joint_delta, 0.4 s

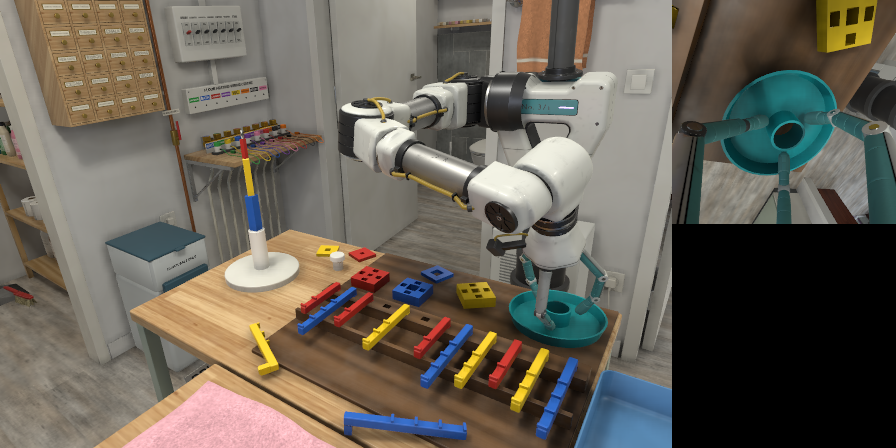R joints 96 8 -98 81 -67 89 73, 408 126 884, -38 2 -93, -93 4 38, 53, tips 0 -28 199, 30 18 199, -30 18 199. Torso joints 285. Base. Camera 1140 267 1339, -71 -59 -38, -61 79 -7

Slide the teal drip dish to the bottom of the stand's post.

R499502499500499500499504t500494501i500500500m500500500 B500500500
